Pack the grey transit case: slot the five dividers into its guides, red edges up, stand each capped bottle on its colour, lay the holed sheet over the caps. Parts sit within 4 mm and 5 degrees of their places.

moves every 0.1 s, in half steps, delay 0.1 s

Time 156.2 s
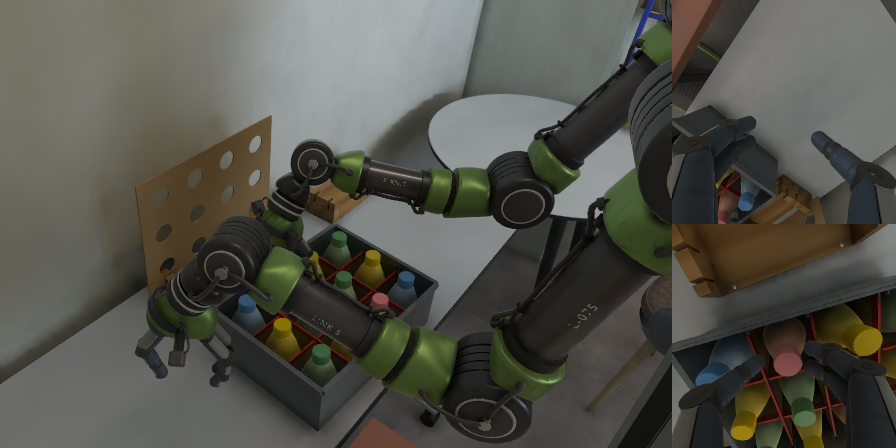C538 R490687454503600501576497564043t500469645i512530646m488530646e589634459 L463673389500600500400500499060t500539646i512462647m488462646e559643365

R608444570500500503500 L492444645500522500500
R633462588t500495500i500505500m500505500 L492438662500526500500t500496500i500504500m500504500
R650478598t500492500i500508500m500508500 L490434671501528502500t500488500i500512500m500512500
R653484600498500501500 L492434672501528502500t500488500i500512500m500512500
R655488601 L489434672501528502500t500488500i500512500m500512500
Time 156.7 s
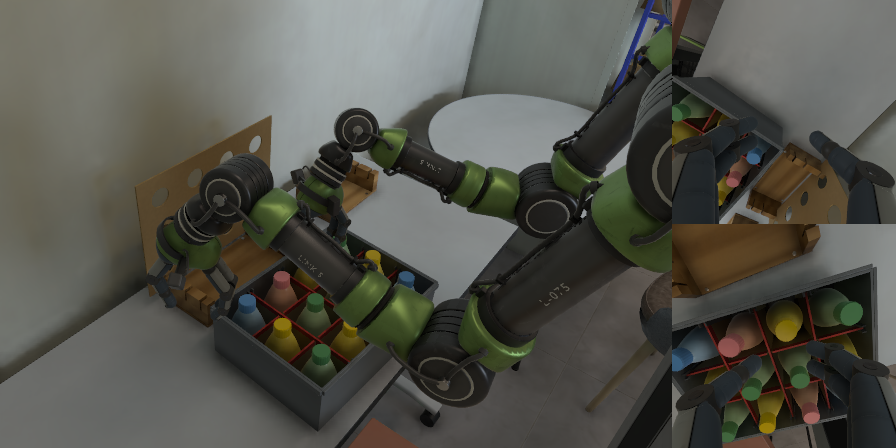C538 R509677467502600501577498564051t500465645i512533646m488533646e605641461 L461663416500600500401500514052t500535646i512466647m488466647e550638375

R653488600500500500500 L489434672501528502500t500488500i500512500m500512500
R643490592500500500500 L489434672501528502500t500496499i500503499m500503499
R630490584 L490434671501528502500t500489497i500508498m500508498
R610492569500500500500 L490434671501526502500t500498500i500501500m500501500
R589494557 L489434669503526500500t500491498i500507499m500507499
